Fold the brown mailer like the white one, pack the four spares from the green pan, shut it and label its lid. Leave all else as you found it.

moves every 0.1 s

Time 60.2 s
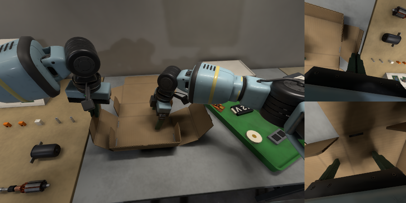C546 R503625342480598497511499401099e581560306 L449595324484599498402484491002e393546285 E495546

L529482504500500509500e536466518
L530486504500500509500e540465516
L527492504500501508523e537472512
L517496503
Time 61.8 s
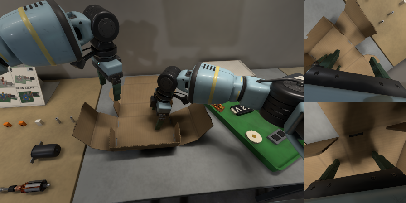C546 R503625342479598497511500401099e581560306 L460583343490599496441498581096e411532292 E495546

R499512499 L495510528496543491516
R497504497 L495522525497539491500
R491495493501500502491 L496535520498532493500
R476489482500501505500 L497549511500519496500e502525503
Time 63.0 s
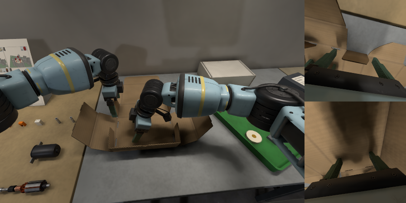C546 R481625325466594497509500400082e574564307 L458616353500600495491505600108e413552294 E495546

hold
hold
hold
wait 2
L500501491
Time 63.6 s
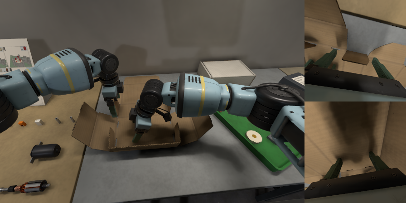C546 R481625325466594497509500400082e574564307 L458616353500600495491505599108e414552294 E495546

R501514500 L501500482
L500496484499499500500
L501493489497499499500
L502491489495500499500
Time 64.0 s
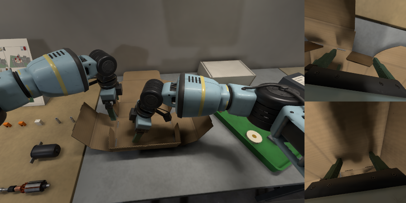C546 R481625325466594496509500400082e574564307 L458614348500600496490504599110e409551292 E495546

L502489487494501500500
L502488484494501500500
R501514501 L502488481494500499500
L502489478494500499500e492492497
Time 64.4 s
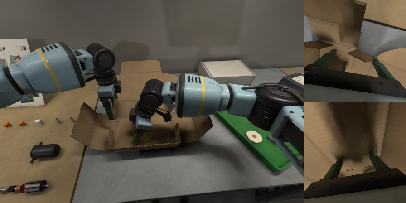C546 R481625325466594496509500400082e574564307 L459607343501600491490509599110e406548292 E495546

L503491477494501500496
L503495476494501500500
L503498476494500500500
L502501476495500500497
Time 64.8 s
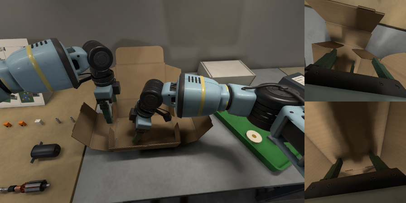C546 R481625325466594496509500400082e574564307 L460602334501599488491512599107e402545290 E495546

L502505477496500499495
L502508480498500499500
L501511483501501500493
L501512488503501501500
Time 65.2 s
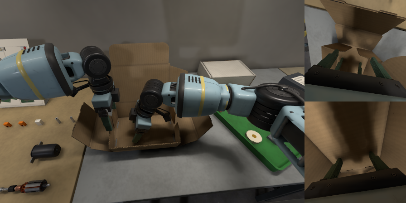C546 R481625325466594496509500400082e574564307 L461603326501599490491510599096e398546288 E495546

L501512492504500500490
L500512498505500500500
L500513501506500500493e497501498
L501514500
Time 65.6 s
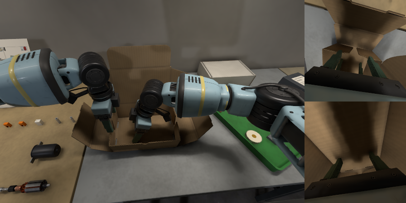C546 R481625325466594496509500400082e574564307 L461605325501600499491501600076e395546287 E495546

R501511501 L501513498501500501490
R506499501
R511483502 L501512498
R517458503
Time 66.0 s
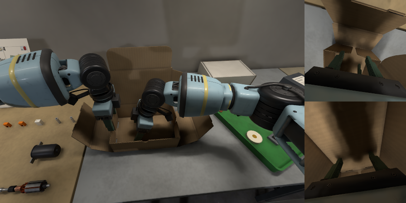C546 R483622325467594497509500400080e576562306 L462605325500600501491499600064e396545286 E495546

R523443503500502500492
R533445503496511498500e530468497
R543455504493521496480e532470494
R552467506490532493500e535475490
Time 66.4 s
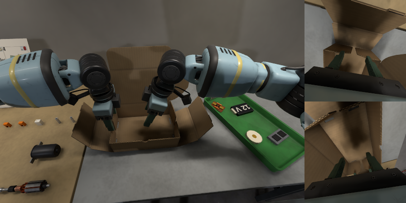C546 R497600326469595498493496400058e588550305 L462605325500600501491499600064e396545286 E495546

R557476506488540492485e536480487
R560481507488544491500e537483484
R561484507489544492488e535486482
R563489507490544494500e539490477
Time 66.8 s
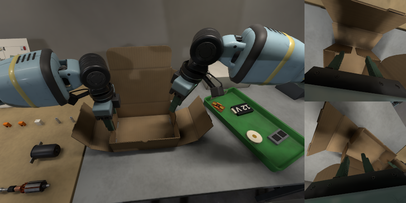C546 R522590329479598499435485425032e604542299 L462605325500600501491499600064e396545286 E495546

R565496506491544496490e541496473
R566503506491543498500e540500470
R561510506492539501500
R542526505494525506500
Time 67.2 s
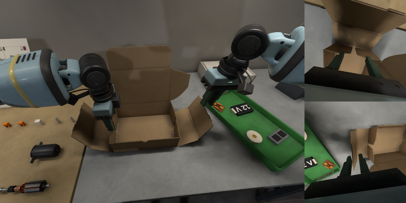C546 R550591332481598498404481480022e621542286 L462605325500600501491499600064e396545286 E495546

R520541502496511510500
R502539501498504509500
R494526501
R493513501500500501500
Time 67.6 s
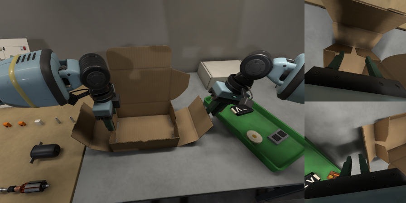C546 R553605332470595497405470492022e626550281 L462605325500600501491499600064e396545286 E495546

hold
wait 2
R500500500
hold
R500499499
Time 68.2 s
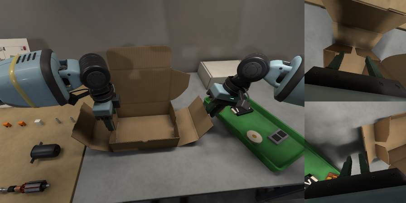C546 R553606332470595497405469491022e626550281 L462605325500600501490499600064e396545286 E495546

hold
hold
hold
R485495499500499502512
R470489498500499504528e490496511
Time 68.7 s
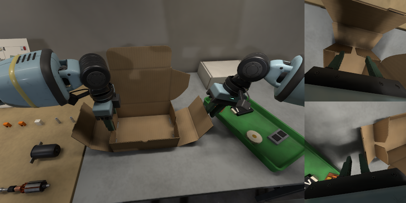C546 R551605332469595497406468491030e625550282 L462605325500600501490499600064e396545286 E495546

R464487497499500506500e488496513
R462491497499500507522 L499512497499500500494
R463497497499500508500 L499513497
R463503497500500509513 L499513498
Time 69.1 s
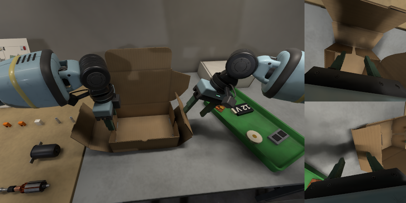C546 R535601330460591496409459491066e620550287 L462606325500600501490499600057e396545286 E495546

R467509498500500509500 L499512498
R471513498499500506487
R473512499500500497500e480500516
R473510498501500487486
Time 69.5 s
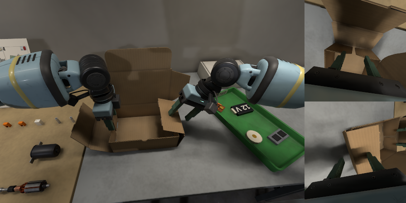C546 R522605329454589495412454492064e614553292 L462606325500600501490499600056e395545286 E495546

R477511499502500476500
R485514499503500470500
R491514501505500473503
R495515503508501479497
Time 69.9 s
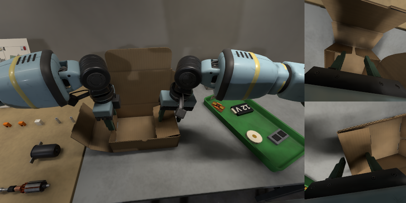C546 R515610328489599500401489490065e594547303 L462606325500600502490499600056e396545286 E495546

R498517505511501489500
R501519506513500497489e497501501
R504520506515500500500
R503519506516500502483
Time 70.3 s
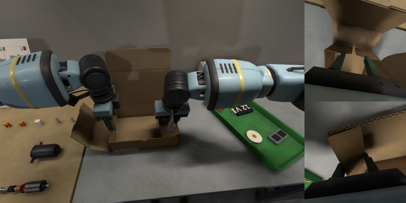C546 R515617330499598519400501491051e590547305 L462606325500600502490498600056e396545286 E495546

R505514506515500502500
R506511505513499502490
R509509505508500500480
R511506504502500500490
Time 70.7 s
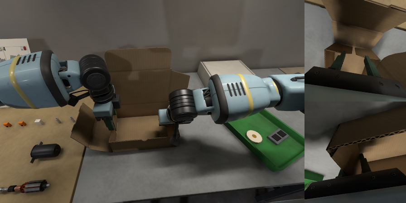C546 R518621332497593537400501490022e594549303 L462606325500600502490498600057e396545287 E495546

R508503503500500501490
R505503503500501500487
hold
R503501503500501499495
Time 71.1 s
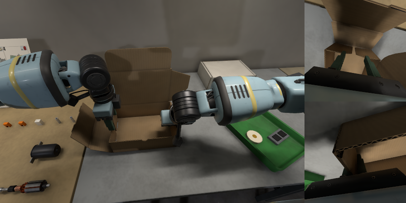C546 R520621332496593537400499490013e596550302 L462606325500600502490498600056e396545286 E495546

hold
R503501503
R503506503
R503512503
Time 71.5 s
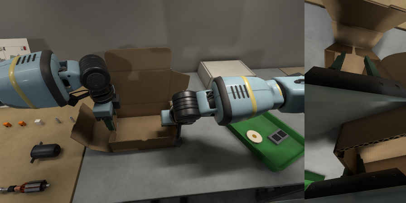C546 R520622332496593538400499490011e596550303 L462606325500600502490498600056e396545287 E495546

R503517503e497504501
R503521502499500499500e497507501
R502522502
R502522502499500500504
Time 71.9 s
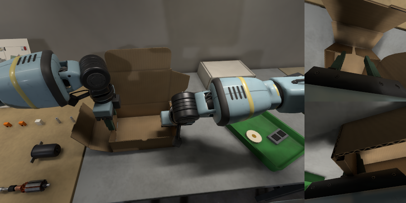C546 R520623332496593537400500490010e595550303 L462606326500600502490498600056e396546287 E495546

R502521503
hold
hold
R503520505
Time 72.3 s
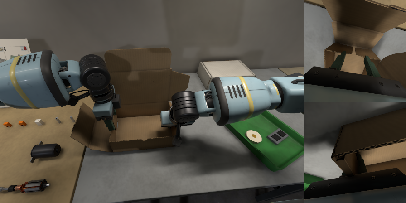C546 R520624332496594535400499490014e596551303 L462606326500600502490498600056e396546287 E495546

R503520505503500499497
hold
hold
hold
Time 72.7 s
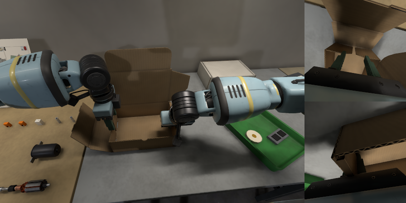C546 R520624332496594535400499490012e596550303 L462606326500600502490498600056e396546287 E495546

hold
R502498498502500500511
R502478492499500500500 L499509499
R502462490496500500500e506477497 L499496499
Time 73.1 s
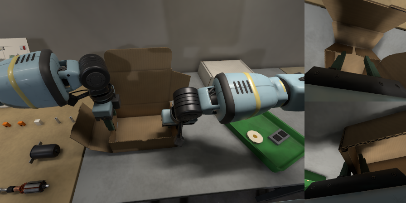C546 R520617328496595532400499490022e597549302 L462605324500600501490499600057e396545286 E495546

R504457493491500499500 L498480499499499500497
R507462499482500498500 L495463499500490499495
R509470503476500497500 L491457497500479498489
R506484504481500499500 L487468497499467496500e485483489
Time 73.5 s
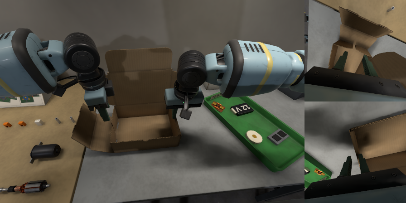C546 R523603329500600506400500491022e597540302 L459590324502600501469500595044e393540284 E495546

R502501502489500500500 L483484496498459495490e481491486
R501513500 L479494495498456495500e477498483
R500514500 L476494496498455495492e476499481
L468499496496454494500e473502477
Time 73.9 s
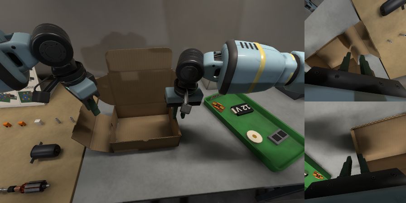C546 R524605329499600500400499491022e596541302 L450586322509600502418506556028e384537278 E495546

R500507500 L459503498495454493493e469506471
L451509499494455493500e467507465
L452513499494459492500e470511465
R501507500 L467529499495473489500e477518471
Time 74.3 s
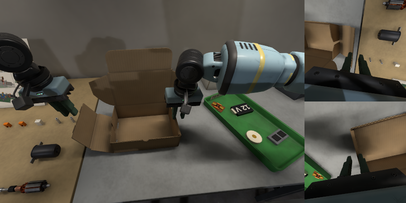C546 R524605329499600500400499491022e596541302 L431591321520598502402520497021e371540264 E495546

L485543500498488487500
L499538501500497491500
L507527501500500496500
L507513501
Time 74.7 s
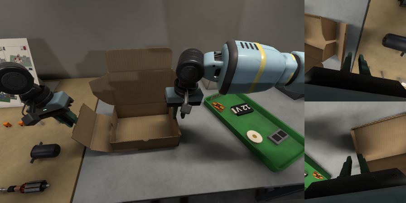C546 R524605329499600500400499491023e597542302 L430605321530595503405531491021e367548258 E495546

L503505501500500499500
hold
L500501501500500500500
hold
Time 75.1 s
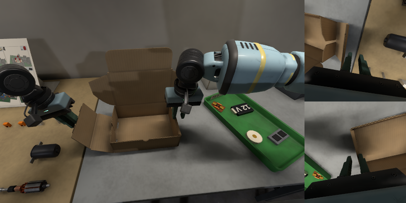C546 R524605329499600500400499491022e596542302 L431605321531595503405531491021e367548259 E495546

L503499500500500500513
R501508500 L515493500500499498500
R501509500 L529488500501498496521
L536487501501499495500
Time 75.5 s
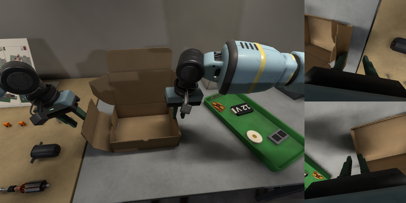C546 R524605329499600500400499491022e597542302 L439602321534594505407535490049e369548261 E495546

L536490503500500493519e510497514
L536497504500500492500
L535504505501500491513
L532511504501500491500
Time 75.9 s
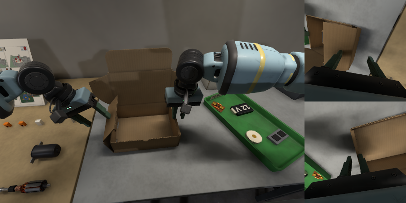C546 R524606329499600500400499491022e596542302 L454601322545589505412546490076e373549267 E495546

L528513504501500494487
L527512504500500503500
L527511504498500513493
L522512503497500523500e542482539
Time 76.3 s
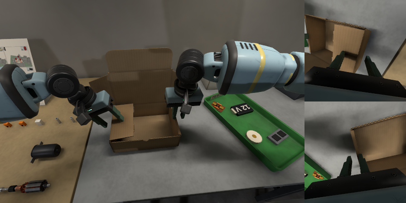C546 R524606329499600500400499491022e597542303 L465606324537593504408537489061e381551275 E495546

L514513503497500529503
L508514503500500528500
L504515504504499523495
R501509500500500498497 L500517505509499514500
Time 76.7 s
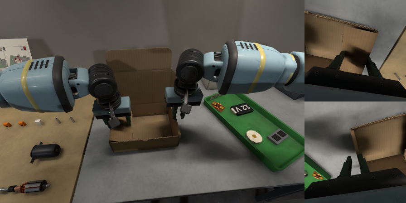C546 R524605329499600500400499491022e596542302 L468611325501600507401501488060e399544288 E495546

L498519505512500506488
L497521505514500502500
L497520506515500501490e496505498
L494514505515501501483
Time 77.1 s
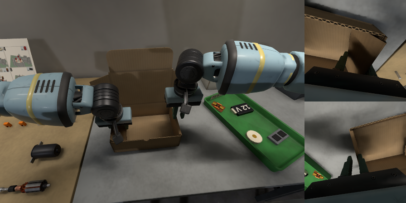C546 R524605329500600500400500491019e596542303 L467618327496597525401499488043e399545288 E495546

L493510504514501500473
L491508502508500500500
L491506501502500500490
L493504501500500500490
